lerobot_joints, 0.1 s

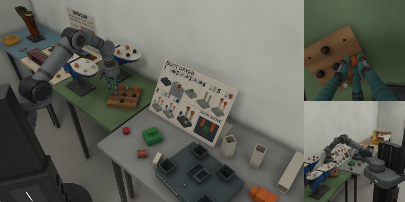R joints 93 -44 56 78 -14 53 -54, 345 -497 56, 0 0 -100, 15 99 0, 22. Torso joints 811. Base. Camera -899 -469 992, 75 -16 -65, -24 -97 -4
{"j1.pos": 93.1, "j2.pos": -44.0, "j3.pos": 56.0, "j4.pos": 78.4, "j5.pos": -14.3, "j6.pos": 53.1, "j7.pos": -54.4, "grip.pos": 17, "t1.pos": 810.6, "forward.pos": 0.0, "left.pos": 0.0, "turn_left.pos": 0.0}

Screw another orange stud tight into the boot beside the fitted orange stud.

{"j1.pos": 92.2, "j2.pos": -43.3, "j3.pos": 51.9, "j4.pos": 78.9, "j5.pos": -15.6, "j6.pos": 57.5, "j7.pos": -58.1, "grip.pos": 15, "t1.pos": 810.7, "forward.pos": -0.1, "left.pos": 0.1, "turn_left.pos": 0.0}
